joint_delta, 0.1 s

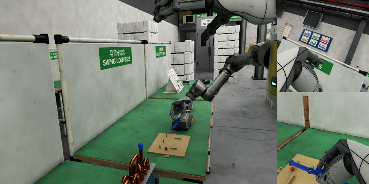R joints -13 82 -30 125 8 -25 106, 469 -388 138, 16 48 -86, 95 -30 1, 8, tips 16 38 134, 25 62 135, 7 60 135, -11 46 60. L joints 23 54 34 118 -107 65 -121, 556 346 607, 57 -75 -33, -81 -43 -40, 104, tips 9 10 133, 25 -112 135, 6 -113 135, -11 -113 131. Torso joints 817. Base. Camera 635 777 557, 5 -98 -21, -100 -4 -5

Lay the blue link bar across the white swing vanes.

R365533608440490627502492t500512496i499495498m499493497r500499501 L500500499499499500500500 B500500500
